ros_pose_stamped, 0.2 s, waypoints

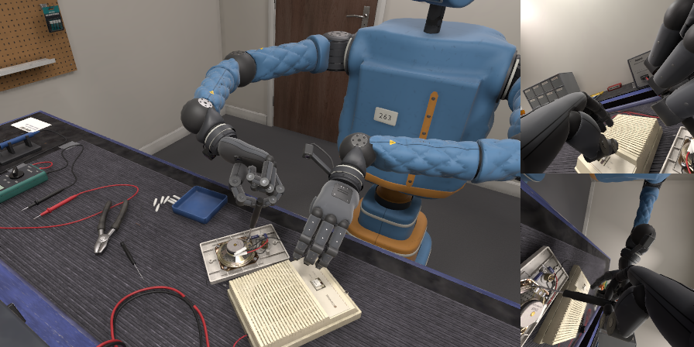R 686 -124 140, 65 52 -55, -58 81 8, 0, tips 17 38 107, 25 60 109, 6 45 63, -14 43 56. L 695 -20 96, 52 -16 -84, -82 -35 -45, 22, tips 17 -27 124, 25 -66 125, 6 -66 125, -14 -67 121. Camera 1105 159 548, -69 -46 -55, -55 83 0
right_pose: {position: {x: 0.6860, y: -0.1239, z: 0.1403}, orientation: {x: -0.251, y: 0.845, z: 0.175, w: 0.439}}
right_gripper: {position: 0.0000}
right_thumb: {thumb_x: 0.0174, thumb_y: 0.0378, thumb_z: 0.1075}
right_index: {index_x: 0.0251, index_y: 0.0596, index_z: 0.1086}
right_middle: {middle_x: 0.0056, middle_y: 0.0447, middle_z: 0.0635}
right_ring: {ring_x: -0.0136, ring_y: 0.0429, ring_z: 0.0558}
left_pose: {position: {x: 0.6953, y: -0.0199, z: 0.0959}, orientation: {x: -0.777, y: 0.562, z: -0.268, w: 0.094}}
left_gripper: {position: 0.0222}
left_thumb: {thumb_x: 0.0167, thumb_y: -0.0274, thumb_z: 0.1237}
left_index: {index_x: 0.0252, index_y: -0.0660, index_z: 0.1247}
left_middle: {middle_x: 0.0056, middle_y: -0.0662, middle_z: 0.1248}
left_ring: {ring_x: -0.0144, ring_y: -0.0669, ring_z: 0.1211}

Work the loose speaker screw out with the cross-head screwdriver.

right_pose: {position: {x: 0.6831, y: -0.1296, z: 0.1431}, orientation: {x: -0.242, y: 0.834, z: 0.194, w: 0.457}}
right_thumb: {thumb_x: 0.0189, thumb_y: 0.0437, thumb_z: 0.1046}
right_index: {index_x: 0.0251, index_y: 0.0536, index_z: 0.1054}
right_ring: {ring_x: -0.0136, ring_y: 0.0429, ring_z: 0.0557}
left_pose: {position: {x: 0.6955, y: -0.0196, z: 0.0958}, orientation: {x: -0.777, y: 0.562, z: -0.268, w: 0.094}}
left_thumb: {thumb_x: 0.0170, thumb_y: -0.0273, thumb_z: 0.1242}
left_index: {index_x: 0.0250, index_y: -0.0663, index_z: 0.1247}
left_middle: {middle_x: 0.0056, middle_y: -0.0664, middle_z: 0.1249}
left_ring: {ring_x: -0.0148, ring_y: -0.0671, ring_z: 0.1211}
